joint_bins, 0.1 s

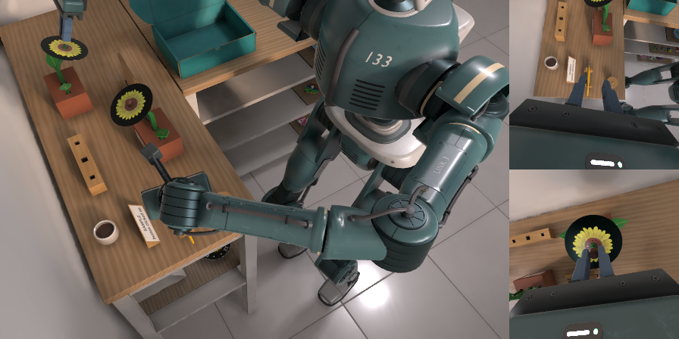R joints 61 79 -49 60 84 -76 -15, 471 -670 1023, 39 -5 -92, -13 -99 1, 16. L joints 97 18 -97 70 134 -66 117, 514 -45 1067, -18 -63 -76, -96 27 0, 30. Torso joints 422. Base. Camera 660 388 1755, -35 -45 -82, -78 62 0

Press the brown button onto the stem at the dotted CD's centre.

125 128 128 129 129 132 128 0 128 128 128 128 128 128 128 70 128 128 128 128
